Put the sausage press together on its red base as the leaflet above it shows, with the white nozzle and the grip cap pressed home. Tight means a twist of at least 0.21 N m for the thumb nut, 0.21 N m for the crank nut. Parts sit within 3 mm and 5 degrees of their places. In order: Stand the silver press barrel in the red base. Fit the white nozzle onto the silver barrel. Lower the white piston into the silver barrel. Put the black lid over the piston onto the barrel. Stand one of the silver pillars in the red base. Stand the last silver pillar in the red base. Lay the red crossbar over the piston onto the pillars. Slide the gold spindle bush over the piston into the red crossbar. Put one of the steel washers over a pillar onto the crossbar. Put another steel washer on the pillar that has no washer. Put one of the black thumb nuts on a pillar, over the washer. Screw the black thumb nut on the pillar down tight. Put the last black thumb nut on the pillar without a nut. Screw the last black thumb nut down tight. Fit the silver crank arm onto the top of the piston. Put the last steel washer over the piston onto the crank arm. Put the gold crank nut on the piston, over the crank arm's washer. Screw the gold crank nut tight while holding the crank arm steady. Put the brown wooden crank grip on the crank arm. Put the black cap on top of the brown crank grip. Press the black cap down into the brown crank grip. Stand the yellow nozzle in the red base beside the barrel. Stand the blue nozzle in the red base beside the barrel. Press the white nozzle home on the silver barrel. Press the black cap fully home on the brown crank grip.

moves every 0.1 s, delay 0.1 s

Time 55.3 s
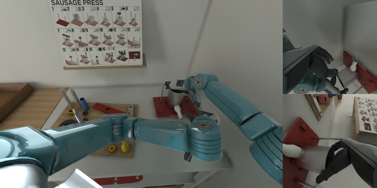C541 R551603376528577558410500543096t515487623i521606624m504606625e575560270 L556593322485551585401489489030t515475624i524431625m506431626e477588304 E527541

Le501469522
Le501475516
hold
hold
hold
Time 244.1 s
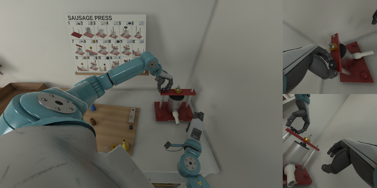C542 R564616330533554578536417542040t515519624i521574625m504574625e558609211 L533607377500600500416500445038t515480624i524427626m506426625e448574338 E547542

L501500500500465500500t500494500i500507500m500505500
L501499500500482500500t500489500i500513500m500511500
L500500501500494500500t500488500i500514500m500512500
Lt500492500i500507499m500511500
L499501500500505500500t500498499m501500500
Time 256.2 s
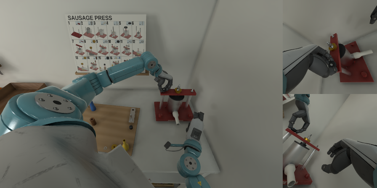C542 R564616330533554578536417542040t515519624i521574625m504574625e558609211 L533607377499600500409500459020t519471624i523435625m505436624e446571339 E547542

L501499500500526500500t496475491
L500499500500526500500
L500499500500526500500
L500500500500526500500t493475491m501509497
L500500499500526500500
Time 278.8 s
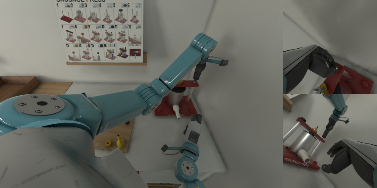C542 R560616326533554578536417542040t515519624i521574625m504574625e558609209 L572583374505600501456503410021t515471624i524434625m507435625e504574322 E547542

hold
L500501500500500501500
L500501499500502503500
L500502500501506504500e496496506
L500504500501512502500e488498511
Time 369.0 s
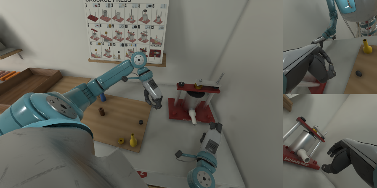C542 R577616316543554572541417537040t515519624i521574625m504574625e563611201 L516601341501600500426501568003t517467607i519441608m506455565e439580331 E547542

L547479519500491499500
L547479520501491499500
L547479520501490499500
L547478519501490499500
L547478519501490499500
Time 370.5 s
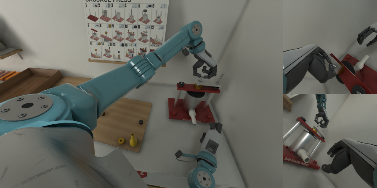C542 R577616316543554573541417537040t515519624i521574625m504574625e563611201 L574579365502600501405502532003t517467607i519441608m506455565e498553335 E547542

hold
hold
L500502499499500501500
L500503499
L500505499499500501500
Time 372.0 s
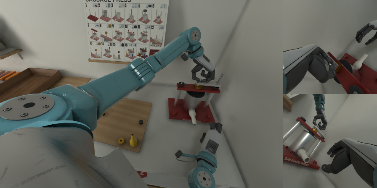C542 R577616316543554573541417537040t515519624i521574625m504574625e563611200 L574584365501600500405501532004t518467607i518442608m506455565e498555335 E547542

Lt500503500i500497500
Lt500504501i500497500
Lt500507502i499493500m500500502
Lt499507502m500501505
Lt499506500m500500506
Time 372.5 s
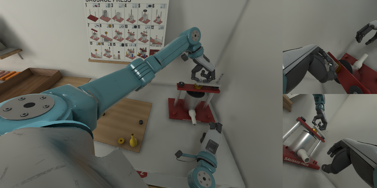C542 R577616316543554573541417537040t515519624i521574625m504574625e563611201 L574584365501600500405501532011t518472607i518436608m506455566e498555335 E547542

Lt499504499m500500506
Lm500500505
Lt500501499
L500496501
L500489501t500499500
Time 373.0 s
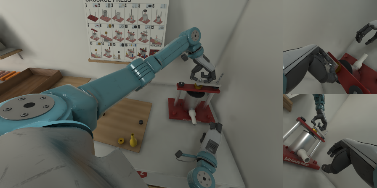C542 R577616316543554573541417537040t515519624i521574625m504574625e563611201 L574584365501600500405501532016t517476606i517434608m506456573e498555335 E547542

L500482500t500497500
L500480499
L500483499
L500491500
Lm500500501
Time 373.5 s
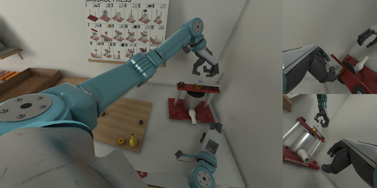C542 R577616316543554573541417537040t515519624i521574625m504574625e563611201 L574576365501600500405501532014t517474606i517434608m506456574e499551335 E547542

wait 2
Lt500500501i500499501
Lt501505508i499492509m499500509
Lt502518517i500478517m498492530
Lt501530517i502467515m499464547
Lt499532509i506470506m500441540
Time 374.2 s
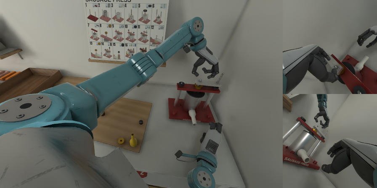C542 R577616316543554573541417537040t515519624i521574625m504574625e563611200 L574576365501600500405501532032t519483618i516418622m505455594e499551335 E547542

Lt498523501m502452521
Lt497512498i505494498m502470503
Lm501486500
Li502496499m500492500
hold
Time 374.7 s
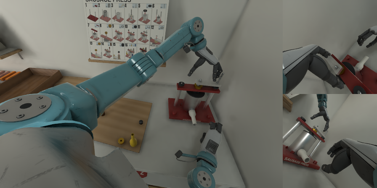C542 R577616316543554573541417537040t515519624i521574625m504574625e563611201 L574576365501600500405501532096t515512623i523398626m506396625e499551335 E547542

hold
hold
hold
L495500494500501500500t500490502i500505501m500505500
L488501488500503500500t500484502i500510501m500510500
L476505480500505500500t500484501i500512500m500512500
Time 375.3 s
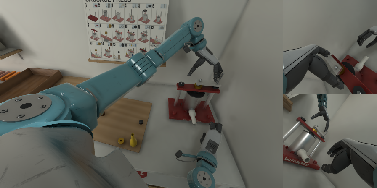C542 R577616316543554573541417537040t515519624i521574625m504574625e563611201 L574576364501600500405501533096t515511623i524396625m506395625e498552335 E547542

L466508473500506500500t500488500i500508499m500512500
L458512472499507500500t500490500i500508499m500512500
L454514473499508501500t500488500i500511500m500512500
L453516474499508501500t500493500i500513500m500512500
L453516475499507501500t500495500i500512500m500511500
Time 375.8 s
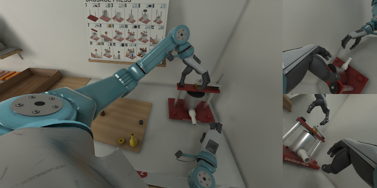C542 R577616316543554573541417537040t515519624i521574625m504574625e563611200 L556581351501600501410501543062t515490625i524413625m506414625e480569338 E547542

L453516475499507501500t500497500i500505500m500505500
L453516475499508501500i500504500m500504500
L454517475499508500500t500497500
L454516475499507500500t500499500
L453516475499507501500t500495499i500504499m500504499
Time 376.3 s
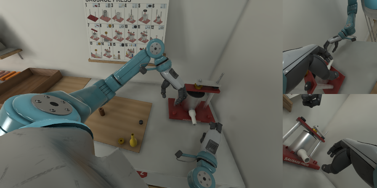C542 R577616316543554573541417537040t515519624i521574625m504574625e563611200 L531589338501600501416501555045t515484625i524424625m506424625e456580335 E547542

L453516474499508501500t500499500i500501500m500501500
L453515474499508501500
L453515475500507500500m500498500
L453515475500507500500i500499500m500499500
L454515475499508501500
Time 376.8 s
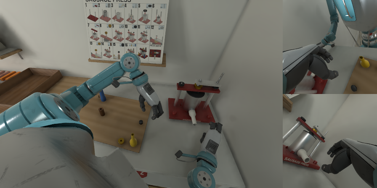C542 R577616316543554573541417537040t515519624i521574625m504574625e563611200 L506597324501600500424501565042t515482625i524425625m506425625e429581326 E547542

L454516475499508501500e464508462
L455517476500508501500e470513456
L461521481500508501500e474508459
L469526488500507501500e475497468
L479534495499506501500e482497477
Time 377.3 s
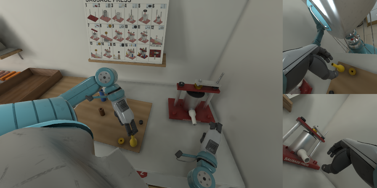C542 R577616316543554573541417537040t515519624i521574625m504574625e563611201 L483606311501600500434500576042t515482625i524425625m506425625e410584306 E547542

L487539501500505501500
L494533503500504500500
L497522503
L499511502500501500500
hold
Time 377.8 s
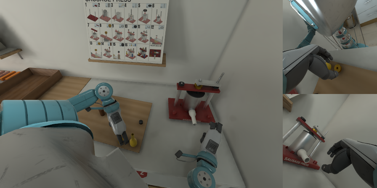C542 R577616316543554573541417537040t515519624i521574625m504574625e563611200 L476623310500600500441501581042t515482625i524425625m506425625e405584297 E547542

hold
hold
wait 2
R501496503502500503500t500504500i500496500m500496500 L500507499
R503492505504500507500 L500515499t500497500i500502500m500502500
R505487509506501511500t500504500i500496500m500496500 L500518499t500491500i500508500m500508500
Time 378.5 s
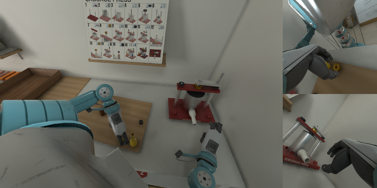C542 R577615317542554573543417536039t515520624i521574625m504573625e563611201 L476625310500600500441500581042t515482625i524425625m506425625e405584297 E547542

R506484512508501514500i500499500m500500501 L500517500t500487500i500511500m500511500
R507483514509501516500t500508499i500496500m500498500 L500511500t500488500i500511500m500512500
R507482514510501517500t500499500i500501500m500499500 Lt500494500i500506500m500505500
R507482513510501516500t500506499i500495499m500496499 Lt500495498i500501499m500501499
R507482513510501516500t500497501i500501500m500501500e500494513 Lt501487495i499503498m500504497
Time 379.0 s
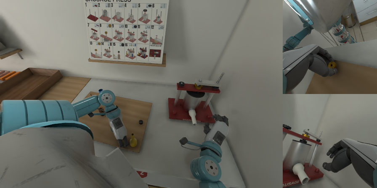C542 R580607323529552580564427524027t516527624i521569625m504569625e561610207 L476631310500600500441500581023t515473625i524435626m506435626e405586295 E547542

R507482513509501516500m500501500e509491514 Lt502480493i499506497m500508496
R507482513509501516500i500502501e515489515 L501499500t502482495i499507498
R507483513509501516500e518488515 L501495500t501483495i499509498m500510497
R507483514510501516500e518486515 L500490500
R507483513510501516500e517485515 L499488500
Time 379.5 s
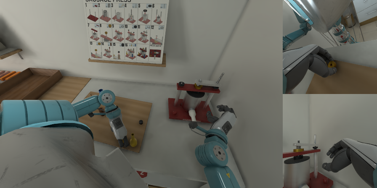C542 R583597331516544588583446512030t515524624i521570625m504570625e565605215 L476631310500600500441500581021t516470624i524435625m507434625e405586295 E547542

R507482513509501516500e512487514 L500489500m499510496
R507483513509500516500e511487514 L500493500
R507483514509500516500e512485515
R507483514509501516500e513482515
R507482516509501516500e514479517
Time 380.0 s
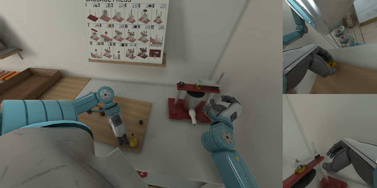C542 R586588338506531595596472504031t515524625i521570626m504570625e573597222 L476626310500600500441500581021t516470624i524435625m506434625e405585296 E547542

R512481524509501516500e515472522
R516481530508501515500e514466526
R516484527506500510500e510468523
R512490519503500506500e506476516
R506495509e503487509
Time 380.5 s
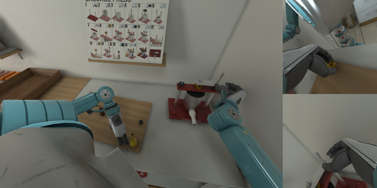C542 R592578351500518598600498500031t515524625i521569626m504570625e579583234 L476626310500600500441500581021t516470624i524435625m506434625e405585296 E547542

R502498503e501495503
Re500499501
hold
L500499501
L497493503500497500500
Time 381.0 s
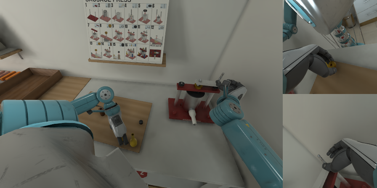C542 R594576353500517599600500500031t515524625i521569626m504570625e580579236 L476626310500600500441500581021t516470624i524435625m506434625e405585296 E547542

L495485507500493500500
L497477511500487500500
L502472515500482500500
L513472518500479500500
L525473519500477500500
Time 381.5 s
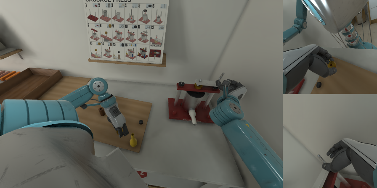C542 R594576353500517599600500500031t515524625i521569626m504570625e580579236 L476616316500600500425500566021t516470624i524435625m506434625e404584295 E547542

L536475520500475500500
L542477520500474499500
L545477520500474499500e521496534
L546477521501474499500
L546476522501474499500
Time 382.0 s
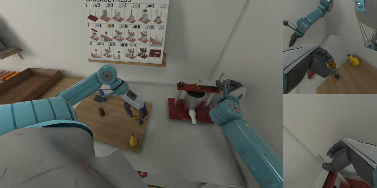C542 R594576353500517599600500500031t515524625i521569626m504570625e580579236 L496603327500600500403500526021t516470624i524435625m506434625e411582310 E547542

L546476521500474499500e531485539
L545476521500473499500e539490536
L545476522501473499500e549498531
L546475522501474499500e558503525
R500500500 L546475522500474499500e564503520
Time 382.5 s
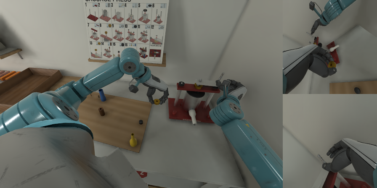C542 R594576353500517599600500500031t515524625i521569626m504570625e580579236 L520590338500600501403501478021t516470624i524435625m506434625e430576330 E547542

L546476522500474499500
L546476521501474499500
L546476521501474500500
L545477521501474500500
L545479521501474500500
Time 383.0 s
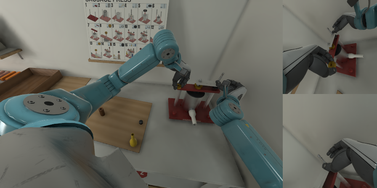C542 R594576353500517599600500500031t515524625i521569626m504570625e580579236 L544577350501600501424501435021t516470624i524435625m506434625e464574338 E547542

L546480521501474499500
L546484521501474499500
L545489520501475500500
L539499517501478500500
L530509513501483500500
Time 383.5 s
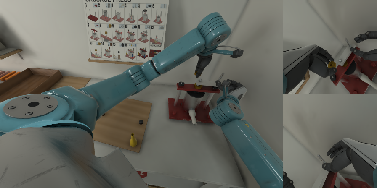C542 R594576353500517599600500500031t515524625i521569626m504570625e580579236 L568568362500600502462502408021t516470624i524435625m506434625e494562335 E547542

L517517508501490500500
L507518504501495500500
L502513501
hold
hold
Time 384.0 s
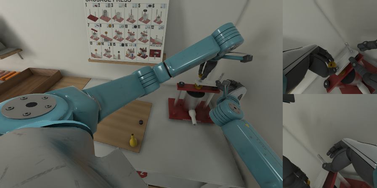C542 R594576353500517599600500500031t515524625i521569626m504570625e580579236 L574575365500600503475503403021t516470624i524435625m506434625e503560330 E547542

hold
L500502500501502499500
L500503500501505498500
L500504500501511499500
L499505500500515500500
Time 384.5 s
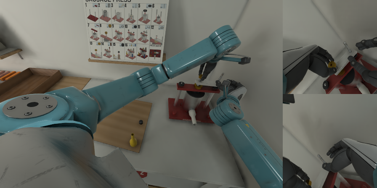C542 R594576353500517599600500500031t515524625i521569626m504570625e580579236 L574576365502600504470504405021t516470624i524435625m506434625e501561331 E547542

L499504500500515500500
L500504500500511500500
L500504500499506500500
hold
hold
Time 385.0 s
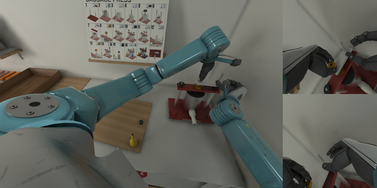C542 R594576353500517599600500500031t515524625i521569626m504570625e580579236 L574576365503600504452505412020t516470624i524435625m506434625e497564333 E547542

L500503500500497501500
L500502500500493501500
L500501500500488500500
L500499500500485500500
L500499500500486500500
